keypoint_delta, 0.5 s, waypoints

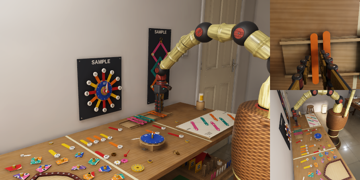R 180 476 1577, 0 100 1, -72 0 -69, 22. Base. Camera 527, 0 21 98, 100 -1 0

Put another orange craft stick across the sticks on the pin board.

R499519502500500500500500500 B500500500
